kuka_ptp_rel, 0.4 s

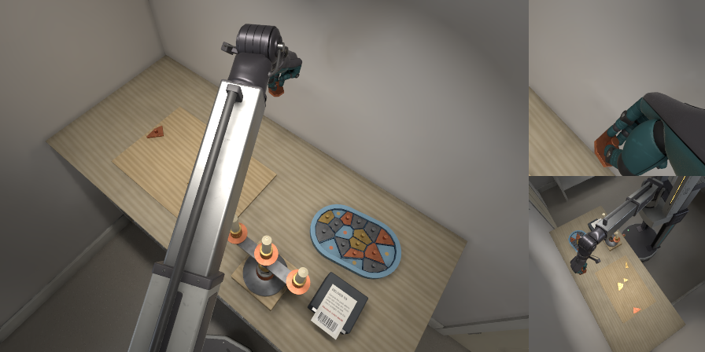R joints -33 109 300 -9 -72 14, 772 453 383, 0 0 -100, 94 33 0, 9, tips 16 37 121, 24 63 123, 7 59 123, -8 30 72, -17 31 65. Torso joints 695. Base. Camera 345 22 971, 33 36 -87, 75 -66 1

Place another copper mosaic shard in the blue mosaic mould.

PTP_REL {A1 2.59, A2 -0.12, A3 1.7, A4 11.46, A5 0.80, A6 -18.51}
GRIP(5.6)
